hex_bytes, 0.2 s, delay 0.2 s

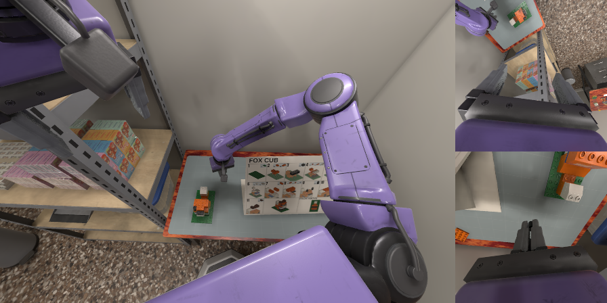R -26 618 370, -2 100 8, -96 0 -29, 8. L -168 136 159, -22 96 19, -69 -1 -73, 94. Base. Camera 757, 0 78 63, 100 0 0

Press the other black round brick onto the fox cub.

9AB9DE8167D47F2646FFF800800800800800800000800800800
